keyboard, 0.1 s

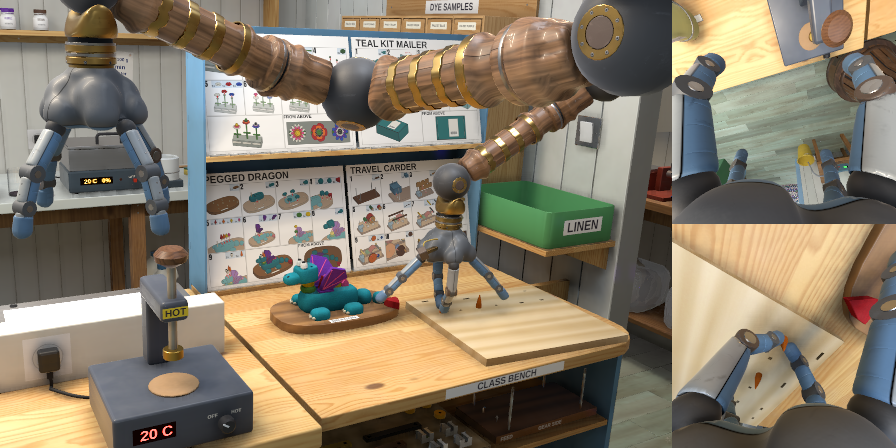R 265 590 1544, 0 100 -1, -15 1 99, 7, tips 0 -13 179, 146 0 158, 0 14 180, -145 0 158. L -300 232 910, 0 100 0, 54 0 84, 195, tips 0 110 179, 110 0 179, 0 -110 179, -110 0 179. Base. Camera 1490, 1 26 97, 100 -4 0

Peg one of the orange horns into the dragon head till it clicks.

R> x7 ring 1 0 1
